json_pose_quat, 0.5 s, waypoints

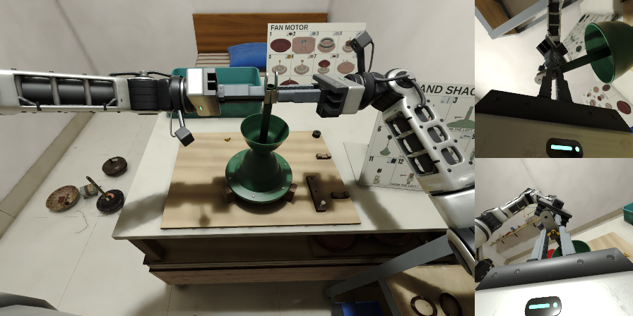R 463 -24 314, -17 99 -1, 95 16 -26, 23. L 453 23 314, 17 -99 0, 59 10 -80, 9. Base. Head 8 49. Camera 117 11 514, 65 10 -75, 15 -99 0
{"right": {"position": [0.463, -0.024, 0.314], "rotation": [0.593, -0.526, -0.479, -0.377], "gripper": 0.023}, "left": {"position": [0.453, 0.023, 0.314], "rotation": [0.281, 0.164, 0.686, -0.651], "gripper": 0.009}, "base": [0.000, 0.000, 0.000], "head": [0.146, 0.851]}

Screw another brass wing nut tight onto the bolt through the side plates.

{"right": {"position": [0.462, -0.024, 0.314], "rotation": [0.690, -0.670, -0.244, -0.120], "gripper": 0.000}, "left": {"position": [0.454, 0.023, 0.314], "rotation": [0.588, 0.507, 0.488, -0.398], "gripper": 0.000}, "head": [0.144, 0.850]}
